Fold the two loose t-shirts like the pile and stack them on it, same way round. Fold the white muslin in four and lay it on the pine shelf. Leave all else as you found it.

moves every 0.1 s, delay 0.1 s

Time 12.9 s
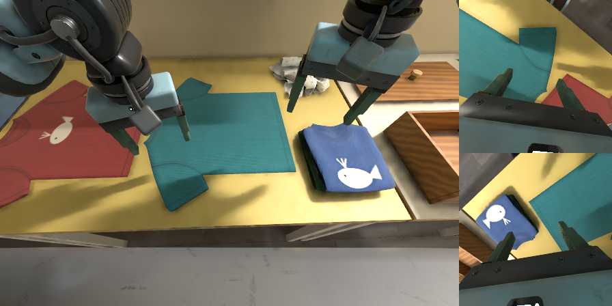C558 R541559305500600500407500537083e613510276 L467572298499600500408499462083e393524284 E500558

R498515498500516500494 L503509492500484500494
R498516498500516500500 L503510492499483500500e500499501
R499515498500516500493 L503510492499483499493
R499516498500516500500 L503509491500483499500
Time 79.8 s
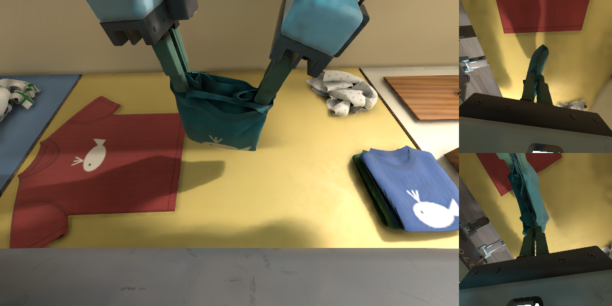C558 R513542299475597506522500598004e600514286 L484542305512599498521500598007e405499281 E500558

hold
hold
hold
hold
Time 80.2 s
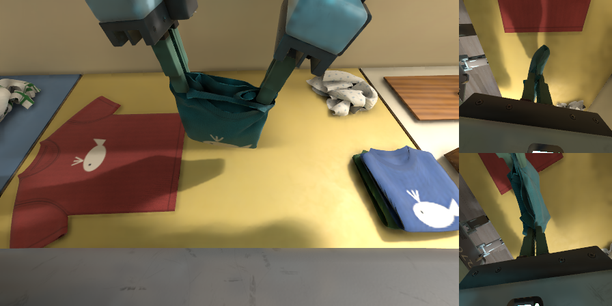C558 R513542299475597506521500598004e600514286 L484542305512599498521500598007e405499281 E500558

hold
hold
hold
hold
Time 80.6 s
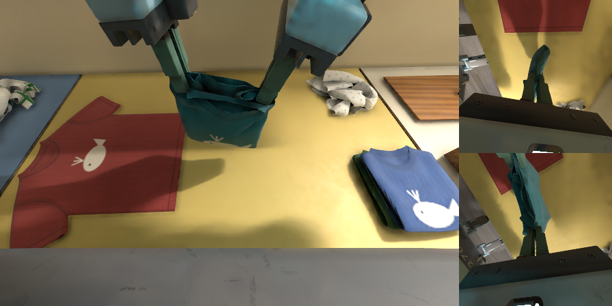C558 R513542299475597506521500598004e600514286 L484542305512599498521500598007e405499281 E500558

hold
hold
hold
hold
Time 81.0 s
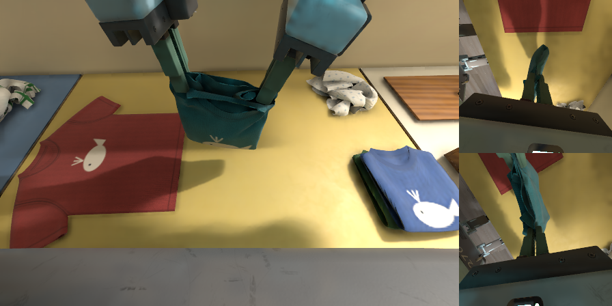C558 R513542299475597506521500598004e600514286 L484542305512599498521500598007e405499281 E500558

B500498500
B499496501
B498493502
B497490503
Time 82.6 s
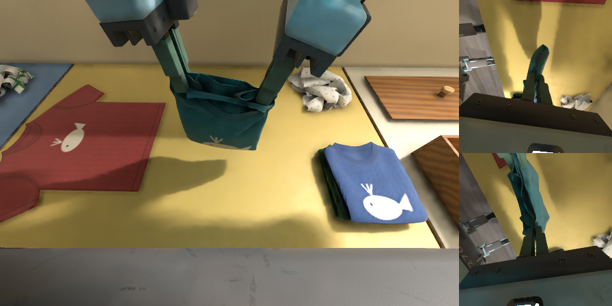C558 R513542299475597506521500598004e598514286 L484542305512599497521500598007e404499282 E500558

B489464510
B488462511
B488461511
B489461511
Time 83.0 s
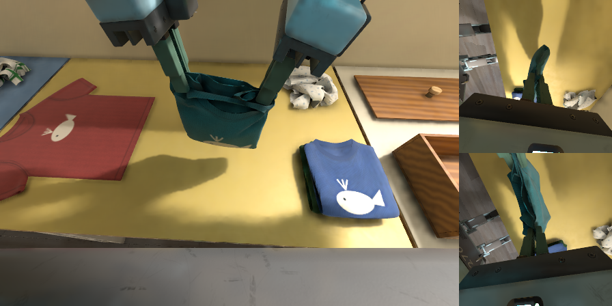C558 R513542299475597506521500598004e598514286 L484542305512599497521500598007e404499283 E500558

B489461512
B488461512
B488460512
B488460511
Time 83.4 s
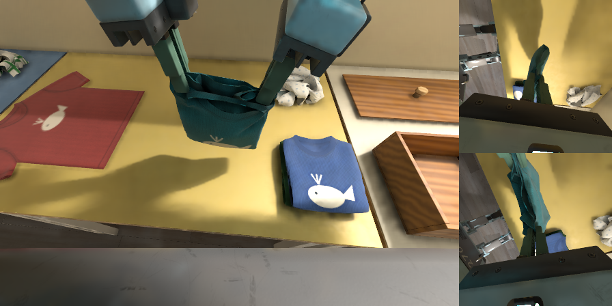C558 R513542299475597506521500598004e600514286 L484542305512599498521500598007e405499282 E500558

B488460512
B488460512
B488461511
B488461511
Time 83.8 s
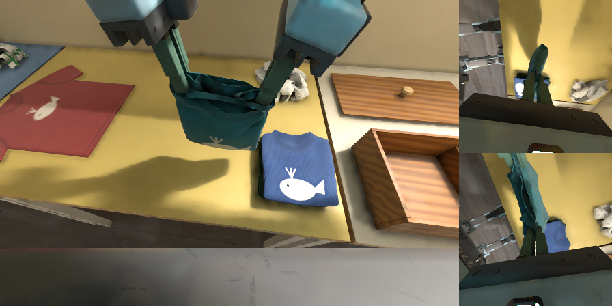C558 R513542299475597506521500598004e598514286 L484542305512599498521500598007e404499283 E500558

B489462511
B489464511
B489465510
B490466510
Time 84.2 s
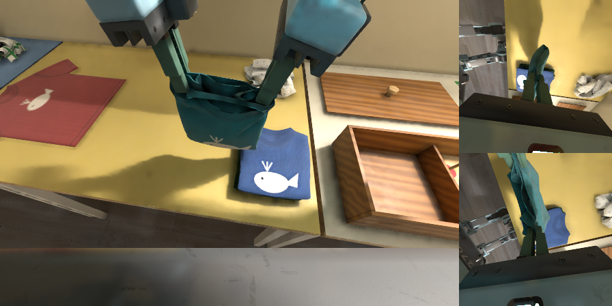C558 R513542299475597506521500598004e600514286 L484542305512599497521500598007e405499281 E500558

B490468509
B491470509
B491471509
B492473508
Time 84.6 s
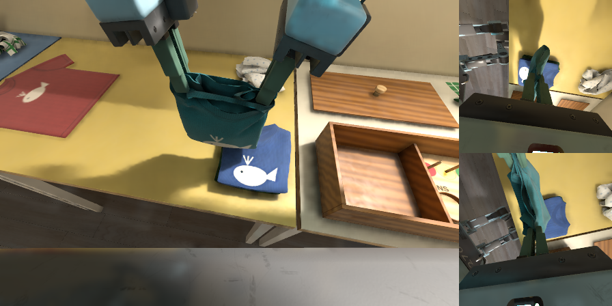C558 R513542299475597506521500598004e599514286 L484542305512599498521500598007e404499282 E500558

B492475507
B493477506
B494480506
B495482505
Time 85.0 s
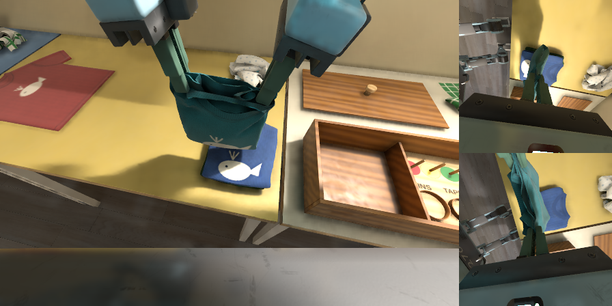C558 R513542299475597506521500598004e600514286 L484542305512599498521500598007e405499282 E500558

B495485505
B496487504
B497490503
B498493502
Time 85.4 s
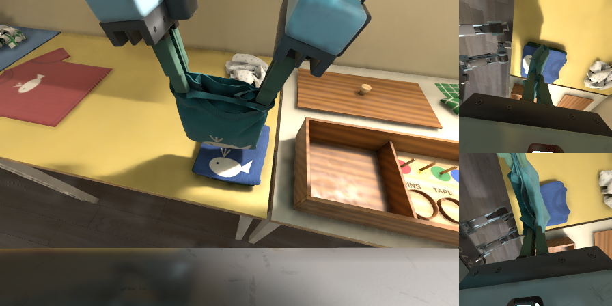C558 R513542299475597506521500598004e600514286 L484542305512599498521500598007e405499282 E500558

B498495501
hold
hold
hold
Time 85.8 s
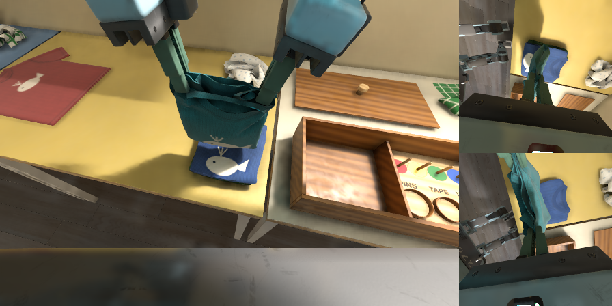C558 R513542299475597506521500598004e600514286 L484542305512599498521500598007e405499282 E500558

hold
hold
hold
hold
hold
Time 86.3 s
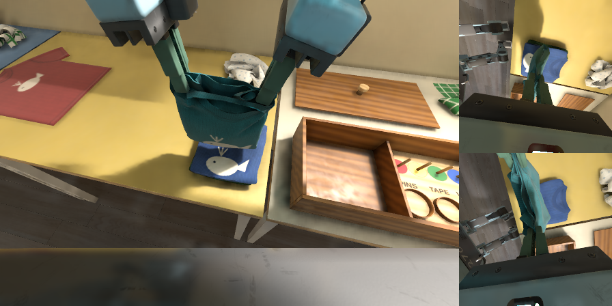C558 R513542299475597506521500598004e600514286 L484542305512599498521500598007e405499281 E500558

hold
hold
hold
hold
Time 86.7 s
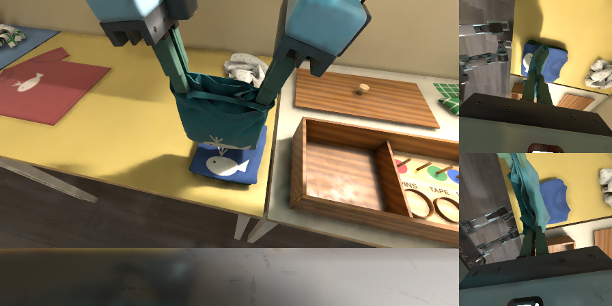C558 R513542299475597506521500598004e600514286 L484542305512599498521500598007e405499281 E500558

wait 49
R500500498499500500500 L500500498499500500500
R499501496498500500500 L499501496498500501500
R499501494497500501500 L499501494497500501500
R499501493496500501500 L499501494496500501500
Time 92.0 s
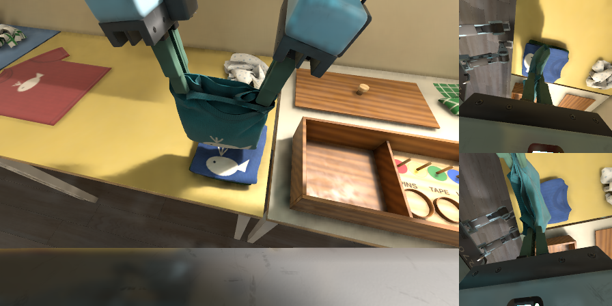C558 R513543298475597504521502598004e600514286 L483543304511599496521502598007e406499282 E500558

R499501493496500501500 L499501493496500501500
R498501493496499501500 L498501493496500501500
R498501492495499501500 L498501492495500501500
R498501491495500501500 L498502492495500501500
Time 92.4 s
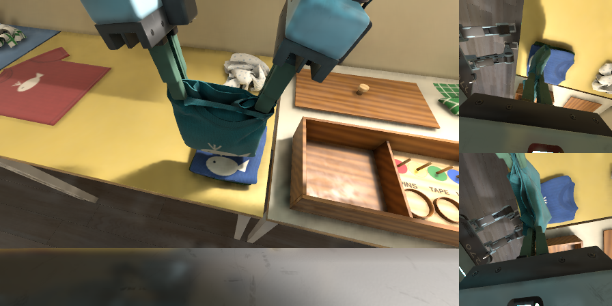C558 R512543294473596498521508597004e600515287 L483543301510599490521508597007e406500282 E500558

R498502491495500501500 L498502491495500501500
R498502490494500501500 L498502490495500501500
R498503489494500501500 L498502489494500501500
R498503489494500502500 L498503489494500501500
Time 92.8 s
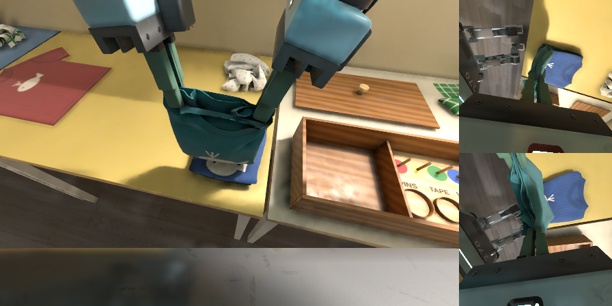C558 R511544291472596491521515597004e600517287 L482544297509598483521515597007e405500282 E500558

R498503489493500502500 L498503490493500501500
R498505489493500501500 L498504490493500502500
R498508489493500501500 L498508490493500502500
R498510491493500502500 L498511491493500502500
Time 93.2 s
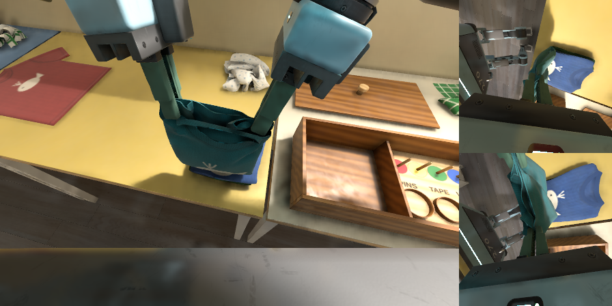C558 R510546285470593481521526594004e600520288 L481546292506596472521526594007e405503283 E500558

R499513498493500502500 L499513498493500501500
R501515506494500501500 L501514506494500501500
R504512514495500501500 L503512514496500501500
R505508518497500501500 L505508518497500501500
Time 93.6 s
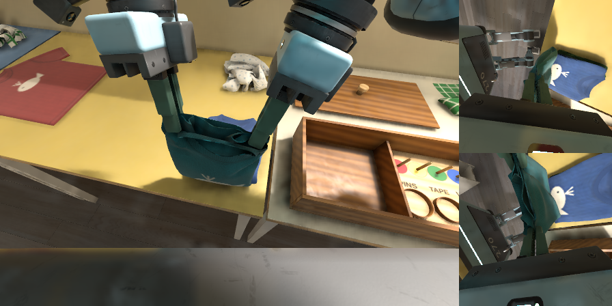C558 R510551285468591474520534592004e601525288 L481551292505593464520534592007e406506286 E500558

R506505520498500501500 L505506520498500501500
R505505521498500500500 L505505521498500500500
R505506521497500500500e499504501 L505505521498500500500
R505506520e499504501 L505506520498500501500
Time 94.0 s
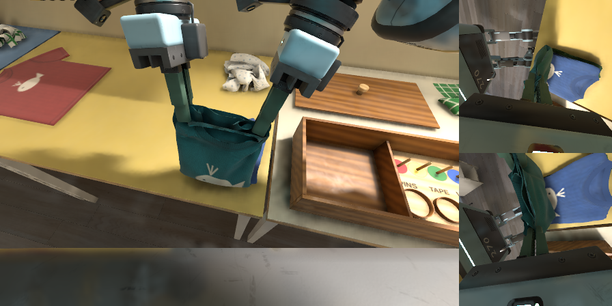C558 R513554295467589469520539590004e601529289 L483554301504592460520539590007e413510290 E500558

R505507520498500501500e499505501 L505508519498500501500
R505509519498500501500 L505510519498500501500
R505511518497500500500 L504511519498500500500
R504512517498500500500 L504512517498500500500
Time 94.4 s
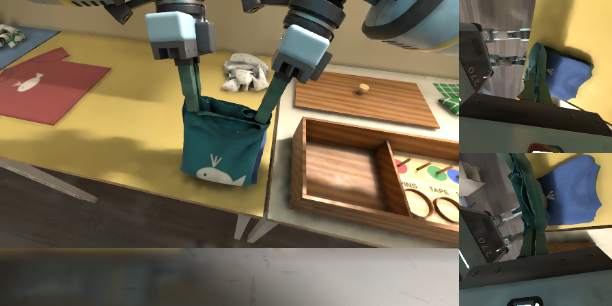C558 R515557302466588467520541589004e601531289 L485557309503590457519541589007e418512292 E500558

R503513515498500500500 L504513516498500501500
R504513514498500501500 L504513515498500501500
R504514513498500501500 L504514513498500500500
R504514513498500500500 L503514512498500500500
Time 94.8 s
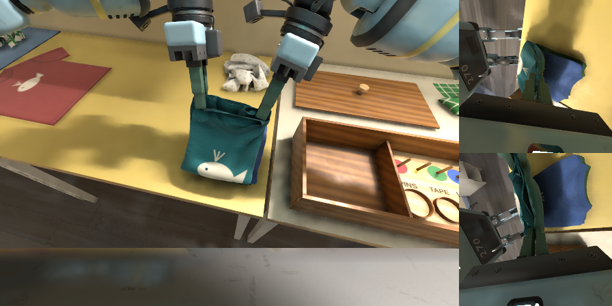C558 R516563310465586464519545587004e599535290 L487563317502589454519545587007e426517295 E500558

R503514511498500500500 L502514511498500501500
R502513510498500501500 L502514511498500501500
R502514509498500501500 L502514509
R502514508498500500500 L502514508499500500500
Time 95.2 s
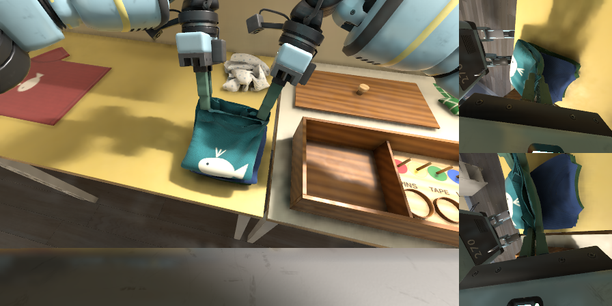C558 R518569315464585461519548586004e598539291 L488569321502587451519548586007e431522297 E500558

R501513506498500500500 L502514507498500500500
R501513505498500500500 L502513505498500501500
R502513505498500500500 L501512504498500501500
R501511504498500501500 L501511504
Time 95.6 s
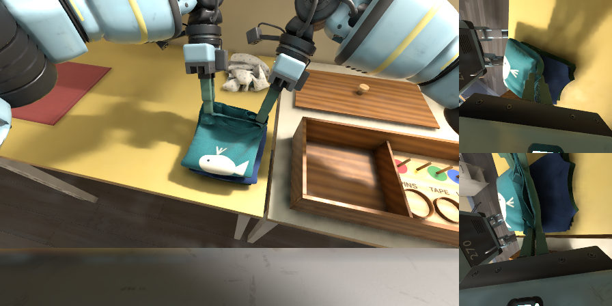C558 R518575318464584458519550585004e597542291 L489575324501586449519550584007e435526298 E500558

R501510504498500501500 L501510504499500500500
R501510503498500500500 L500510503499500500500
R501509503 L500509503498500500500
R500507502499500500500 L500507503
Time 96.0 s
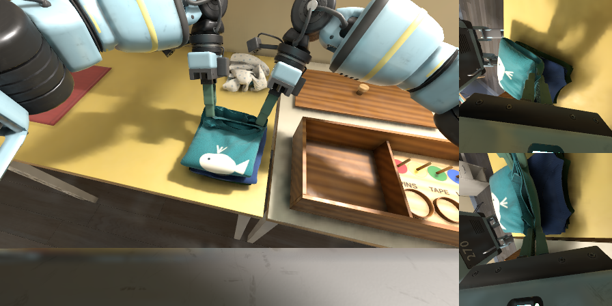C558 R519579319464582456519552583004e596544292 L489579325501585447519552583007e437528298 E500558

R500504501 L501504501
hold
hold
hold
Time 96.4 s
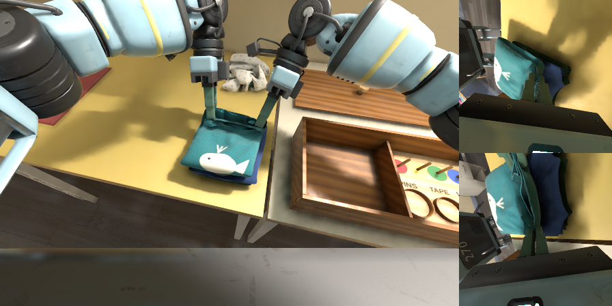C558 R519581320464582456519553583004e595545292 L490581326501584446519553583007e439530298 E500558

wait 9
R500499500501500500511 L500500500501500500510
R500499499502500500521 L499499499502500500520
R499499497505500499500 L499498498505500499500
R498499496508500498511 L499499496508500498511
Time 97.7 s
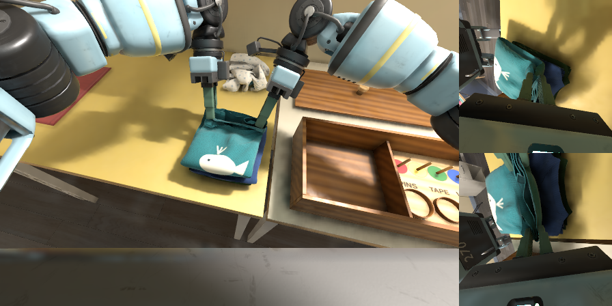C558 R519581319464583458519551584025e596544291 L489580326501585448519551584026e436528298 E500558

R499500496511500498500 L499500496511500498500
R500501498512500498500e510491496 L499501498512500497500
R501503502512500497500 L501502502512500497500
R502504506512500497500 L502504506512500497500
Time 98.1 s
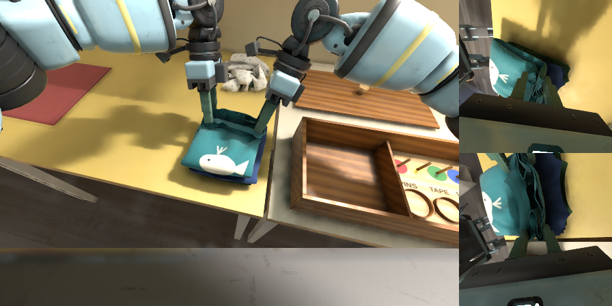C558 R518581318467590472520536591032e600541290 L489581325504593463521536591032e427525297 E500558

R502504511510500498500 L502505511510500498500
R503503515509500498500 L502503515509500498500
R504503517509500498500 L504503518509500498500
R505503518509500498500 L505503519509500498500
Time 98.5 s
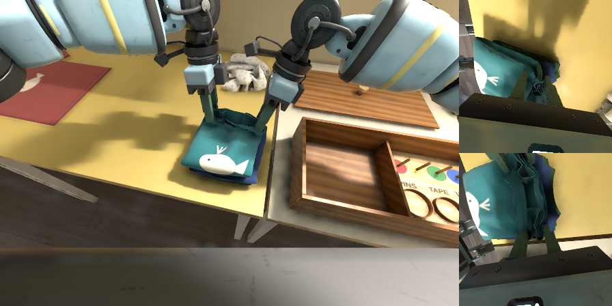C558 R519583323470595486521521595032e601540289 L490583330508597477522521595032e425524296 E500558

R505502520508500498500 L505502519508500498500
R504501520507500498500 L505501520507500498500
R504501520506500499500 L504500521506500499500
R504500520505500499500 L504500520505500499500
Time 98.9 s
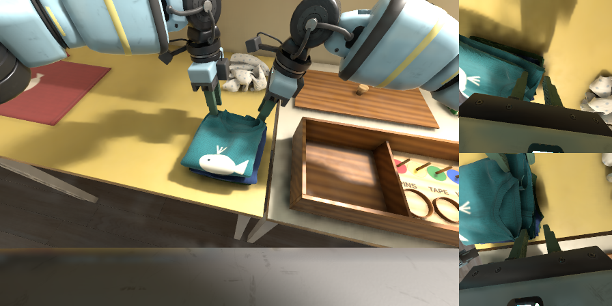C558 R521583331473596496522510597032e600539290 L492583337510599487522510597032e427524297 E500558

R505498518505500499500 L505499518505500499500
R504495516505500499500 L504496516505500499500
R503490512504500499500 L503489511504500499500
R502484508 L502484508
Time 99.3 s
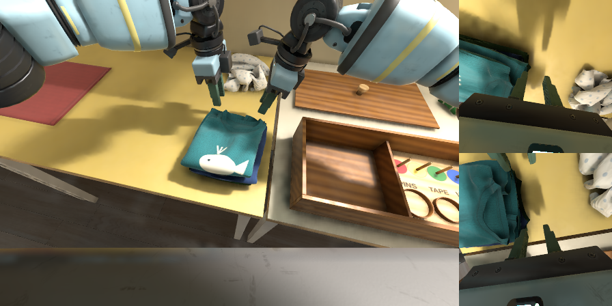C558 R523582339474597504522502598032e599538291 L494582346512599495522502598032e431524297 E500558

R501481504501500500500 L501482504502500500500
R500483501501500500500 L500483501
R500490500 L500489500
L500496500
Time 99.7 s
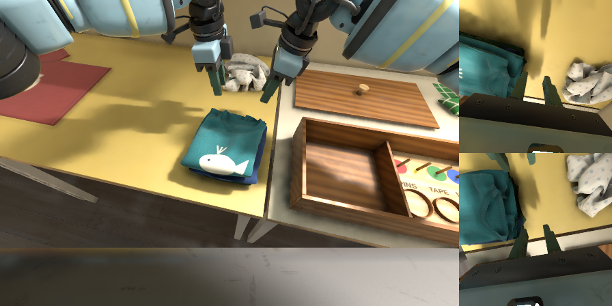C558 R524575341475597506522500598032e598535291 L494575347512599498522500597032e432521297 E500558

R500500500
hold
hold
Le502496500
R500501500e499495500 L500501500
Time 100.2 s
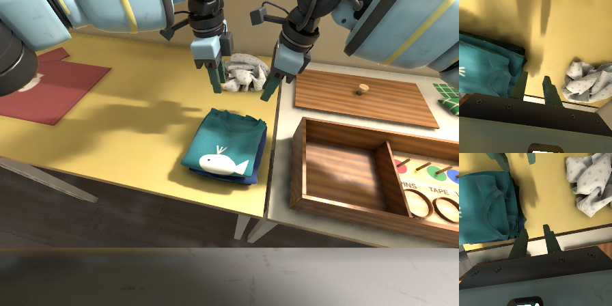C558 R524574341475597506522500598032e598535291 L494574347512599498522500598032e432520297 E500558

Re500493499 Le501496499
Re500493498 Le501496499
Re499493498 Le502494499
R500501500e499492498 Le502492499
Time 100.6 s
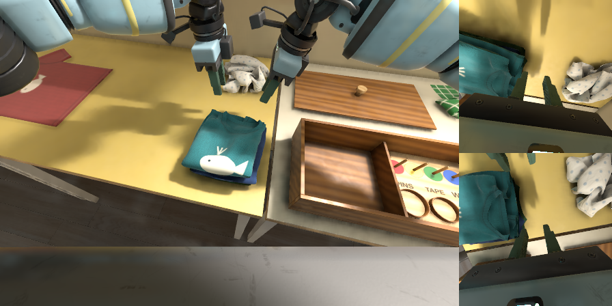C558 R524578342475597506522500598032e598535291 L494578348512599498522500598032e432521297 E500558

Re499492498 L500503500e502493499
Re499490498 Le502492499
R500500500500500500500e499490498 Le502492499
Re498492498 Le502493499
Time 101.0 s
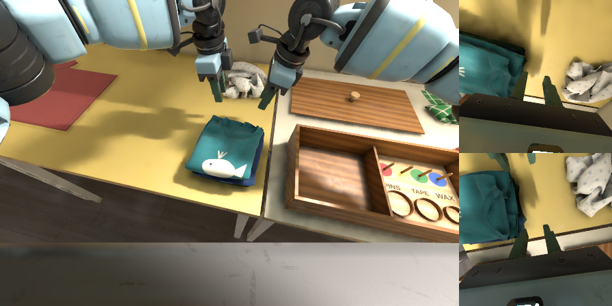C558 R524586344475597506522500598032e598538292 L494586351512599498522500598032e433525298 E500558

Re498490497 Le503492499
Re498488497 Le503490498
Re498488497 Le504490498
Re498488497 Le504490498
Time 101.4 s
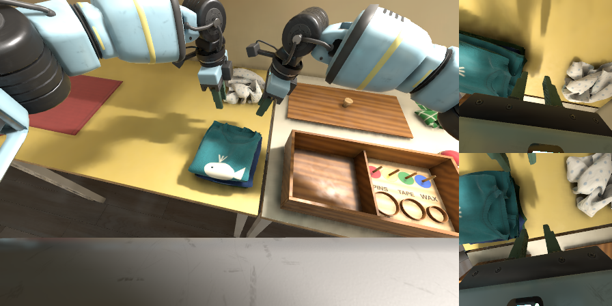C558 R524595346475597506522500598032e597543293 L494595353512599497522500598032e435530300 E500558

Re498489497 L500500500e504492498
R500499500e498491498 Le503494498
Re498493498 L500499500e503494498
Le502497499
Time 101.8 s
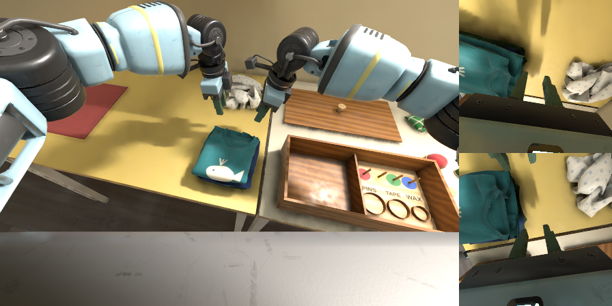C558 R524602349475597506522500598032e596547295 L494602355512599498522500598032e436535302 E500558

L500498500
hold
hold
hold
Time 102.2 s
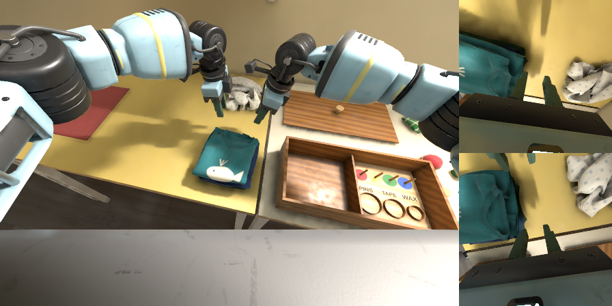C558 R524605349475597505522500598032e596548295 L494605356512599497522500597032e436536302 E500558

hold
hold
R502497495499502498500 L498499499500502500500
R504495490499505497500 L497499497500505500500
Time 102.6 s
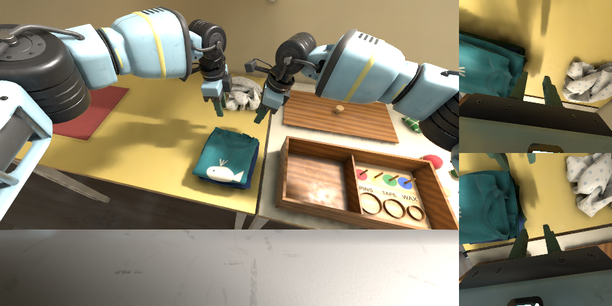C558 R524604348476597505523500597032e596547295 L494604355512599497523500597032e436536302 E500558

R506494486499507496500 L496498495501508501500
R507493483498509495500 L495497493501510501500
R508492480497510494500 L494497492501511501500
R509492478497511493500 L493497492501512501500
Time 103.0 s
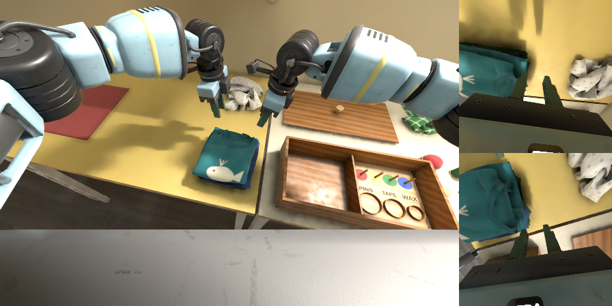C558 R527601341484598505535501594032e599544294 L492603353510599497537499593032e432535302 E500558

R509492477497512493500 L493497491501513501500
R508492475497513494500e506488497 L492497491501514501500
R508493474496515494500 L491497490501516501500
R507493474497516495500 L491496490501516501500
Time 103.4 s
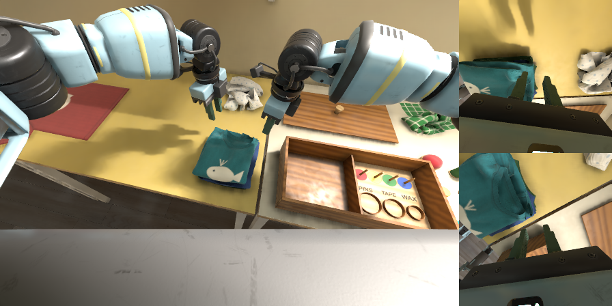C558 R531599331494600503553501585032e602541292 L488603349508600497556498583032e427534301 E500558

R505496473497516496500 L491497489501517501500
R504496474498517497503 L491496489502517501500
R503498476499518498500 L490496489502517502500
R502499477499518498500 L490496489501517502500
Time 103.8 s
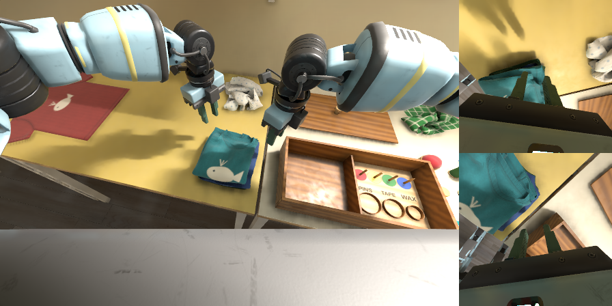C558 R533597321499600501571500571035e605539291 L485601345506600497573498569032e423532300 E500558

R501500477499518499500 L491496489501517501500
R500500478499518500500 L491496490501516501500
R500500480499517500500 L491496490501515501500e490494497
R500501481500516500500e504497498 L492497490501515501503e492493496
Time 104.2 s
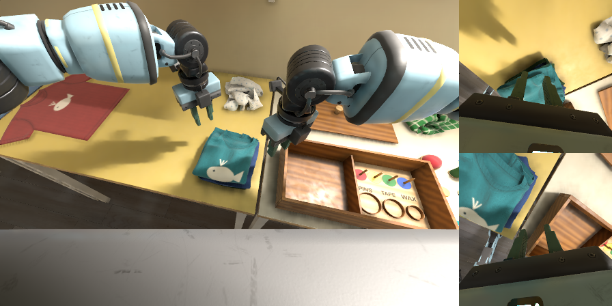C558 R533597310500600500588500547035e608539289 L480599340503600498589498546032e416529299 E500558

R500501482500514500500 L492498491501514501500
R500500484500513500500 L493497492501512501500
R500501485499512500500 L494498492501511501500
R500500487500511500500 L495498493501510501500
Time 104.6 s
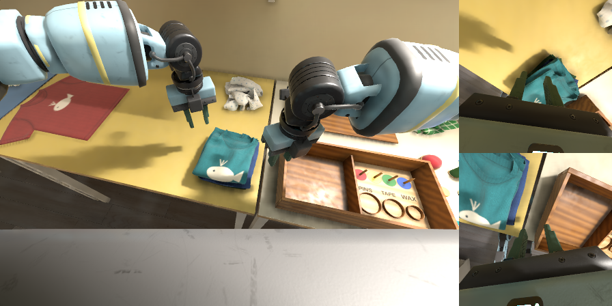C558 R533598303500600500596500528035e609539288 L477599336501600499596499528035e413528297 E500558

R500500489500509500500 L495498495501509501500
R500500491500507500500 L496498496500507501500
R500501495
L499500499500501500500
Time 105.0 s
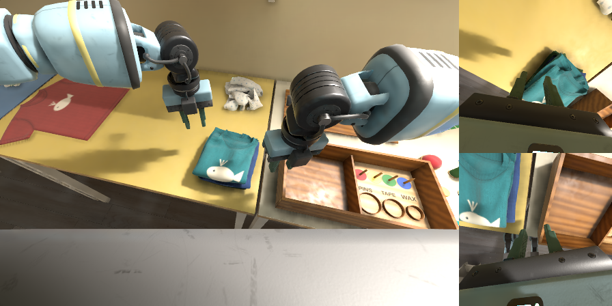C558 R533598299500600500598500518035e610539288 L476598334500600500598500518035e411527297 E500558

R500500500 L500500500
hold
R500500500500501500500
R500500500 B500501500
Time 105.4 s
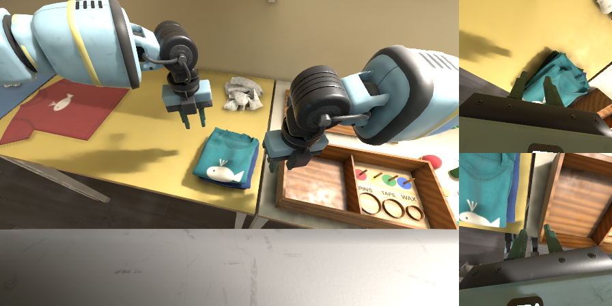C558 R533598299500600500599500517035e610539288 L476598334500600500598500518035e411527297 E500558

B500502499
B501504498
B502507498
B502509498
